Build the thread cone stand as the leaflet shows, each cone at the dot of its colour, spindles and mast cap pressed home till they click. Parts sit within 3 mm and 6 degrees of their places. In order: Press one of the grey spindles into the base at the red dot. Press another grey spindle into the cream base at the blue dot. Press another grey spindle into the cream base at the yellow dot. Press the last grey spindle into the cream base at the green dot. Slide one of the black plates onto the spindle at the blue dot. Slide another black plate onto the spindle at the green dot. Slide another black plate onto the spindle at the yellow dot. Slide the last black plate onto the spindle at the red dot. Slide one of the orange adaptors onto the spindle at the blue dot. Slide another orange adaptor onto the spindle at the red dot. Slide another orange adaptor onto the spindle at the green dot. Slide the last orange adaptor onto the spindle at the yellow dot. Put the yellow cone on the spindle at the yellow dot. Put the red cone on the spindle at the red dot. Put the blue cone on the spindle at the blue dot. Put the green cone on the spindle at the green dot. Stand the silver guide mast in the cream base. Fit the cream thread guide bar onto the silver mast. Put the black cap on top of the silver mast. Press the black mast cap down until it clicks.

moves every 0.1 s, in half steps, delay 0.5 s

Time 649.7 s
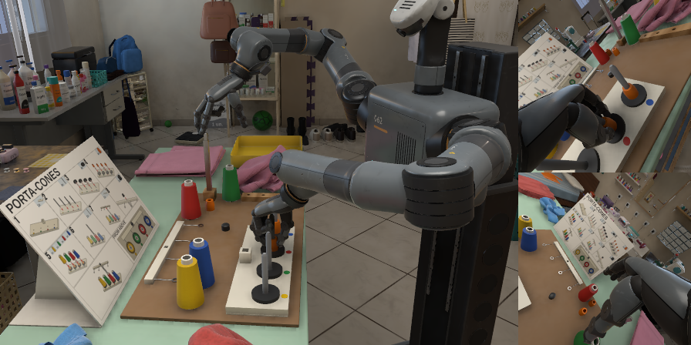C522 R471589554499600500405499468096t517487622i529606623m506607625r487540573e551550629 L503642493498600500586501449017t517470623i525437624m506436625r486457556e559573401

R491532505500516500500t500511500i499488500m500488500 Lt500501500i500498500m500498500
R491532505500520500500t500510500i499489500m500488500 L500500500t500501500i500497500m500498500
R493532505500520500500t500509500i499489500m500488500 L500500500t500502500i500497500m500498500
R493532505500520500500t500511500i499489500m500488500 L500488500t500506500i501494500m500494500r500501504
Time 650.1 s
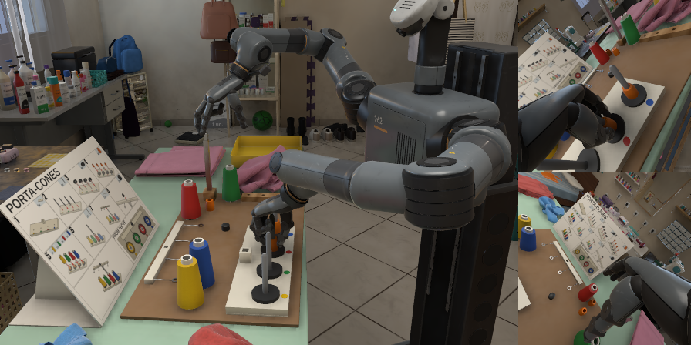C522 R470591554499600500404499471091t517492623i528600625m506601625r487540567e551550629 L503642493498600500586501449019t517471624i525436624m506436625r486457556e559573401

R491530505500520502500t500510500i499489500m500489500 L500464500r500501505
R491528505500520502500t500509500i500495500m500495500 L500436500500498500500r500501505
R493526505500522500500t500498500i500499500m500499500 L500414498500496500500r500501505
R493526505500522500500t500510499i499493499m500493499r500500499 L502404486500492500500r500501505
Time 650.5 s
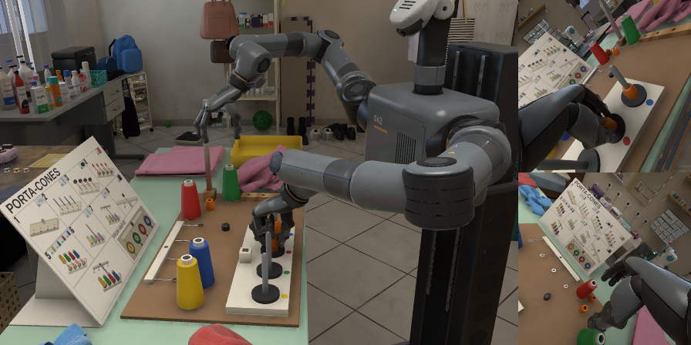C522 R469597555499600500402499483066t517504624i527586625m506587625r487540567e549551629 L503642493498600500586501449023t517473624i525434624m506433625r486457556e559573401

R493526505502520500500t500501500i500498500m500498500r500500499 L505404468500486498500r500501504
R495526503502520500500t500504500m500499500r500500501 L508414447500482498500
R493524503500520502500r500500501 L513428427500478500500
R493524503500520502500 L515440415500474500500
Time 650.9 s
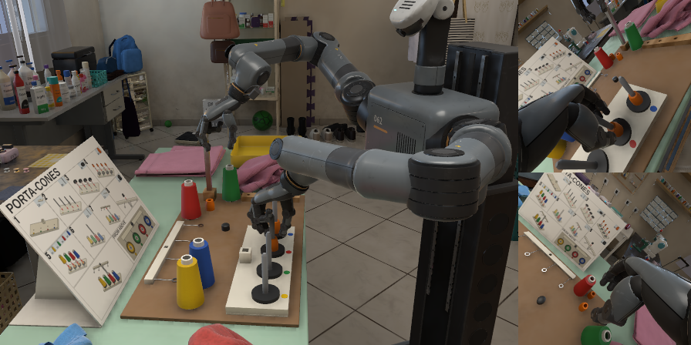C522 R467604556499600500400499500045t517515624i526576625m506576625r487540567e545553629 L503630493498600500587502451034t517478624i526428624m506427625r487459562e561567401

R495524503500520500500 L516450409500474498500
R493524503502520500500 L514456405500472498500
R491526503502520500500 L515460403500472498500
R493526503500520500500 L515460403498472498500
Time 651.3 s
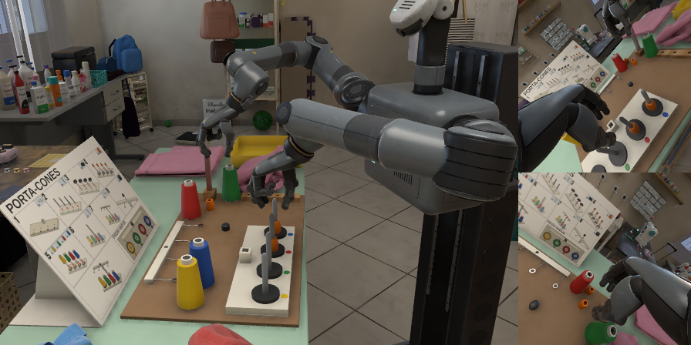C522 R465610557499600500401499516038t517519624i526574625m506574624r487540567e540556628 L505611482498600500593501462034t517479624i526428624m506427625r487460566e573559396

R493524505500522500500 L514460405498474498500
R493524505500522500500 L516460405500476498500
R493524503500520500500 L514464407500478498500
R493526503502520500500 L513472417500482498500
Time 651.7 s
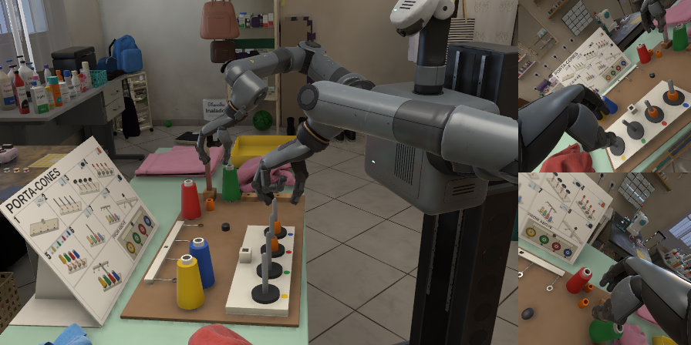C522 R464615558498600501404498529038t517519624i526574625m506574624r487540567e536558627 L508602465499600500598501480034t517479624i526428624m506427625r487460566e588556392

R493526505502520500500 L510482437500488500500
R491528505500520502500 L506492460498494500500
R491528505500520502500 L503500482
R493530505500520500500
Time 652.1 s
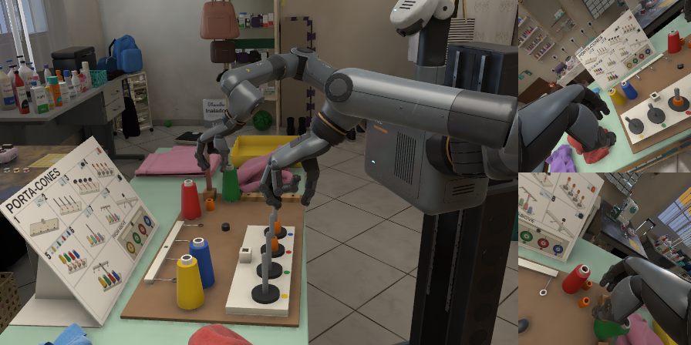C522 R462621559499600500411499546038t517519624i526574625m506574624r487540567e529564625 L511592441500600500600500501034t517479624i526428624m506427625r487460566e610554393

R491530505500520500500
R491532505502520500500
R491534505502520500500
R493536505500520500500
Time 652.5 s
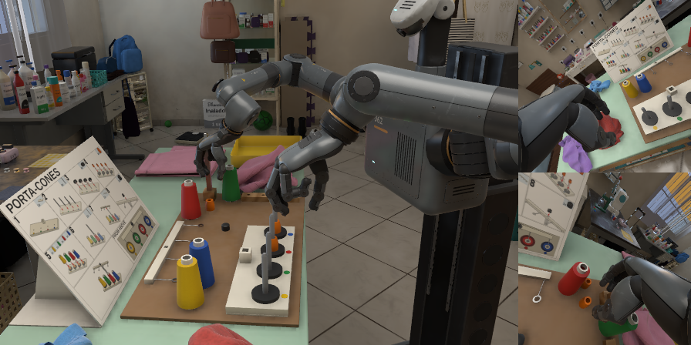C522 R461626560498600501418498557038t517519624i526574625m506574624r487540567e525567623 L513590432500600500600500507034t517479624i526428624m506427625r487460566e616554394

R493536505500518500500
R495534503500512500500
R498526500
R500516500
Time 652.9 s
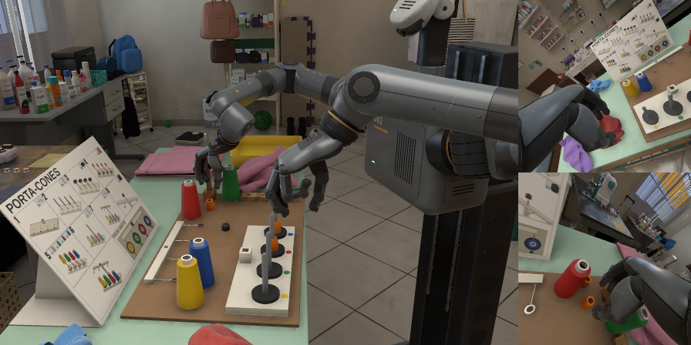C522 R459633561499600502428498569038t517519624i526574625m506574624r487540567e521572621 L513590432500600500600500507034t517479624i526428624m506427625r487460566e616554394

R500508500
hold
hold
R500500500
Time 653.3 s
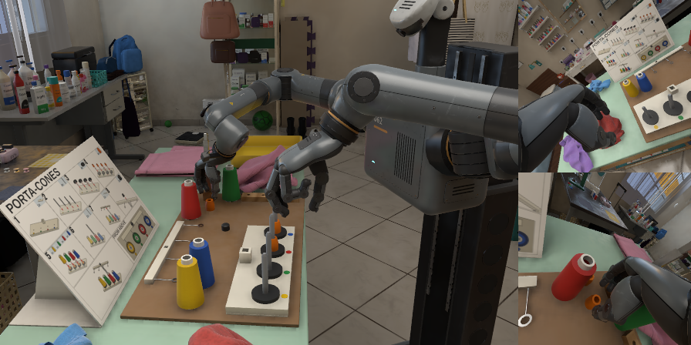C522 R457641562499600502436498577038t517519624i526574625m506574624r487540567e517577618 L513590432500600500600500507034t517479624i526428624m506427625r487460566e616554394

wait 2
R500508502t500506500i499494500m500495500
R498516502
R498522502500502500500t500506500i499494500m500495500
R500524502t500505500i499494500m500495500
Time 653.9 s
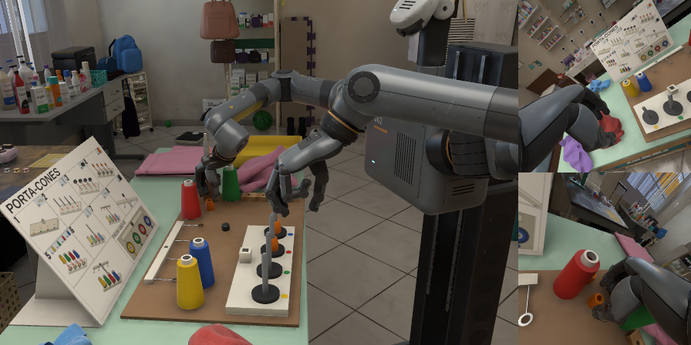C522 R457642562499600502436498577038t517519624i526574625m506574624r487540567e517578618 L513590432500600500600500507034t517479624i526428624m506427625r487460566e616554394

R502522500t500505500i499494500m500495500
R500516500t500505500i499494500m500495500
R500510500t500501500i500498500m500495500
Rt500505498i500497499m500498499r500500499
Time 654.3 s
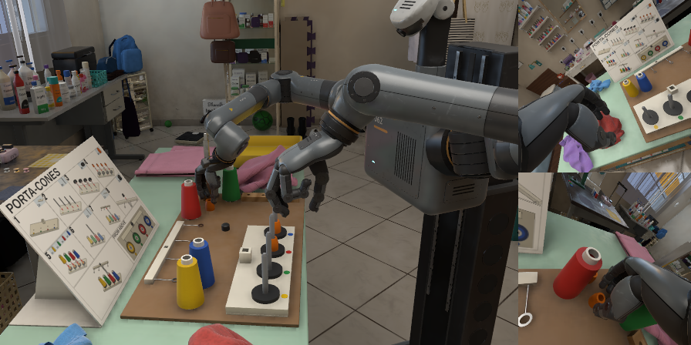C522 R457645562499600502436498577027t517525624i525568625m506569624r487540567e516579618 L513590432500600500600500507034t517479624i526428624m506427625r487460566e616554394

Rt501513496i500494498m500496498r500500497
Rt502520494i499492497m500493497 L500500500
R500500500i499491497m500492497r500500497
Rt502519494r500500497
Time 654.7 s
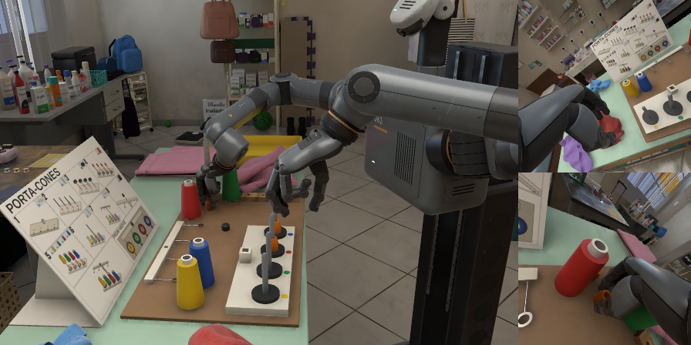C522 R457649562499600502437498577020t517528624i525563625m506565625r487540567e516580618 L513590432500600500600500507034t517479624i526428624m506427625r487460566e616554394

Rr500500497
Rr500500497
Rr500500497
hold
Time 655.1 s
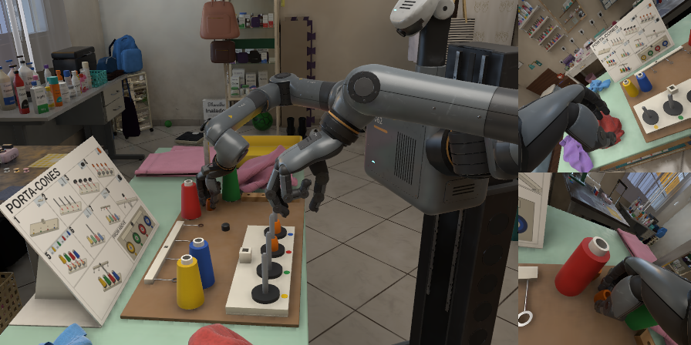C522 R457649562499600502437498577017t517530623i525562625m506564624r487540564e516580617 L513590432500600500600500507034t517479624i526428624m506427625r487460566e616554394

Rm500491496r500501497
hold
R500496500
R500474500r500501499
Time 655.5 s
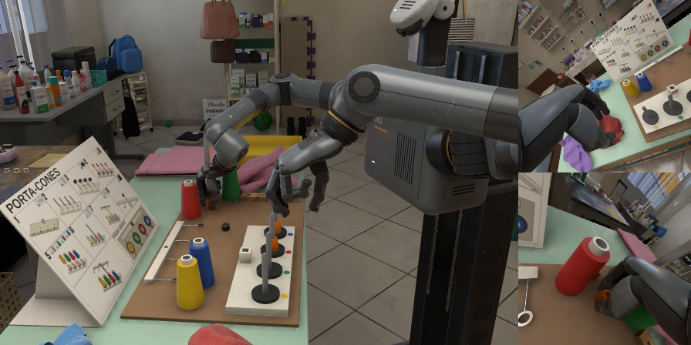C522 R457649562499600502437498577017t517530623i525562625m506564624r487540560e516580617 L513590432500600500600500507034t517479624i526428624m506427625r487460566e616554394

R500450498500498500500
R506428485502490500500
R517418468500480500500
R527426445500474500500
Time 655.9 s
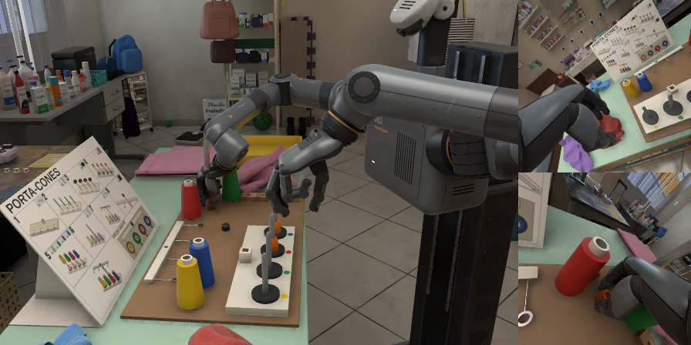C522 R457649562499600502437498577017t517530623i525562625m506564624r487541557e516580617 L513590432500600500600500507034t517479624i526428624m506427625r487460566e616554394

R533444426500470500500
R539462415500468500500
R542474411500466500500
R542480409500464500500
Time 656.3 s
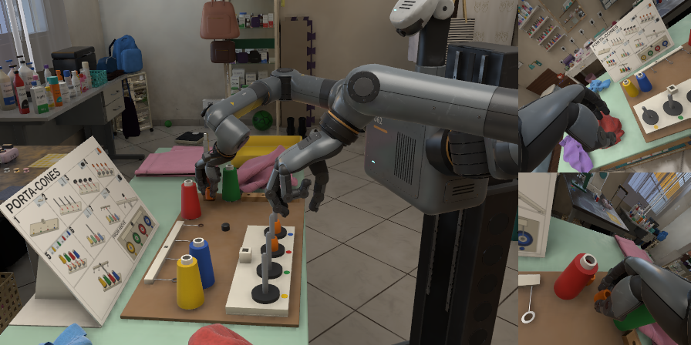C522 R458637560498600502433497574017t517530623i525562625m506564624r487542557e517577618 L513590432500600500600500507034t517479624i526428624m506427625r487460566e616554394

R542482411500464498500
R540482413500464498500
R539484415498464500500
R539484415498464500500
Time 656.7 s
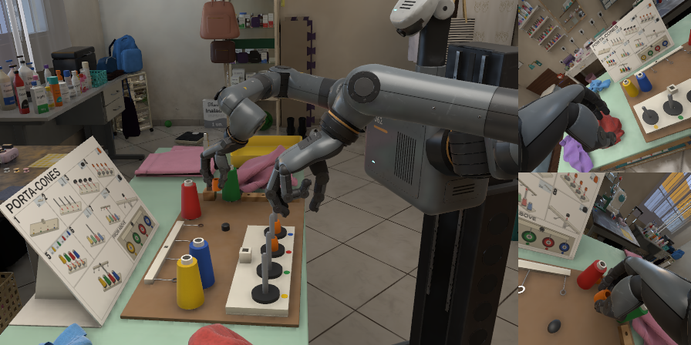C522 R467625541498600501416497554017t517530623i525562625m506564624r487542557e512575613 L513590432500600500600500507034t517479624i526428624m506427625r487460566e616554394

R539484417500464500500
R539484415500464500500
R540482413500464500500
R542482411498464500500
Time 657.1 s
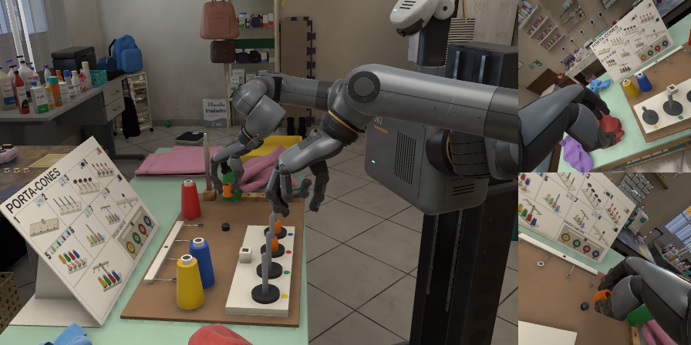C522 R476622522498600501404498529017t517530623i525562625m506564624r487542557e504577603 L513590432500600500600500507034t517479624i526428624m506427625r487460566e616554394

R544482410498464498500
R544482408500466498500
R542484407500470500500
R539488415498476500500
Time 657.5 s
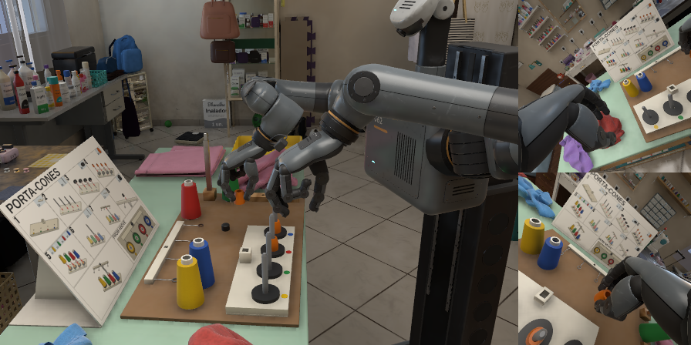C522 R484618503498600501400498502017t517530623i525562625m506564624r487542557e498577590 L513590432500600500600500507034t517479624i526428624m506427625r487460566e616554394

R533496428498480500500
R521510457498488500500
R509520479t501518494r500501500
R503518494498498500500
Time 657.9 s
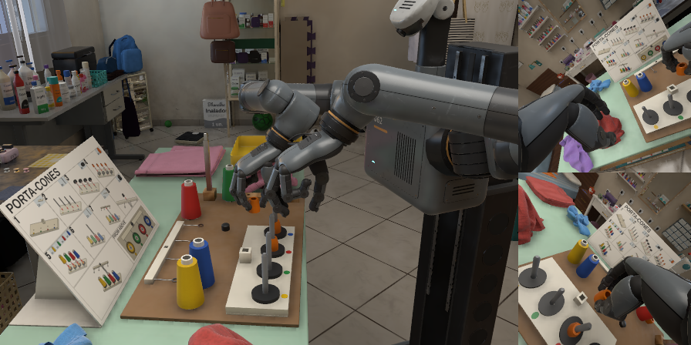C522 R492615485498600501402499479017t517530623i525562625m506564624r487542557e494577578 L513590432500600500600500507034t517479624i526428624m506427625r487460566e616554394

R500510500
hold
hold
hold
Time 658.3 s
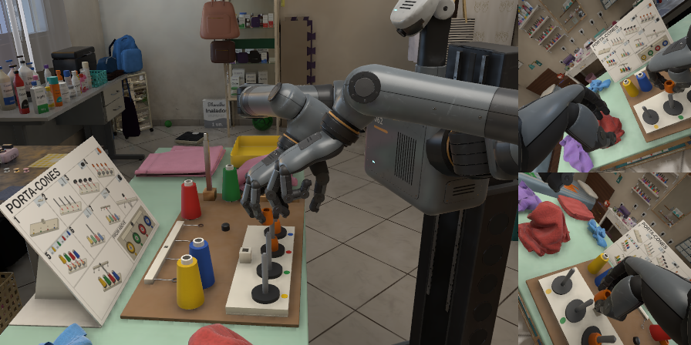C522 R499615472498600500406499467017t517530623i525562625m506564624r487542557e493576564 L513590431500600500600500507034t517479624i526428624m506427625r487460566e616554394

R500502500
R503506496502500502500
R503510496
R503516496
R500524498
